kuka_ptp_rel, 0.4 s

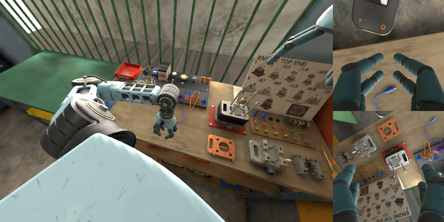R joints 126 -11 -127 24 -37 107 122, 548 -25 1230, 0 0 -100, 0 100 0, 112, tips 19 -66 131, 19 66 131, -19 66 131, -19 -66 131. L joints 25 68 -42 140 -106 98 168, 278 220 899, -15 -4 -99, -26 96 0, 17, tips 19 17 131, 19 -17 131, -19 -17 131, -19 17 131. Torso joints 712. Base. Head 43 54. Camera 108 52 1402, 43 40 -81, 68 -74 0

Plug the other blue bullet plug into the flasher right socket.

R: PTP_REL {A1 -0.25, A2 -0.39, A3 -0.06, A4 -0.89, A5 -0.05, A6 0.36, A7 -0.25}
L: PTP_REL {A1 2.98, A2 -0.21, A3 -2.56, A4 -4.12, A5 -3.94, A6 -0.13, A7 -28.03}
L: GRIP(15.2)
L: SET_thumb({thumb_x 0.0, thumb_y -1.2, thumb_z -0.1})
L: SET_index({index_x 0.0, index_y 0.9, index_z 0.0})
L: SET_ring({ring_x 0.0, ring_y -1.3, ring_z -0.2})
